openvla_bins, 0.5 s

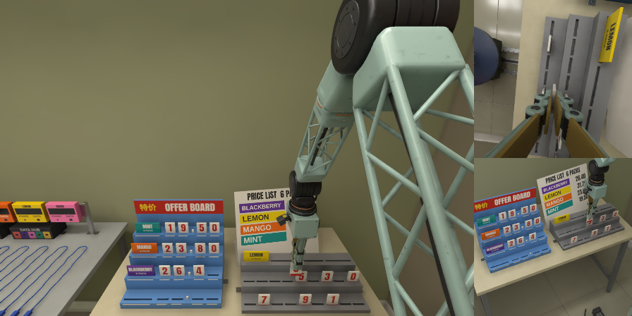R 227 400 822, 2 94 34, 0 -34 94, 4. Base. Camera 857, 0 -94 -34

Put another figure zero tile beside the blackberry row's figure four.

30 125 141 128 128 128 0 128 128 128
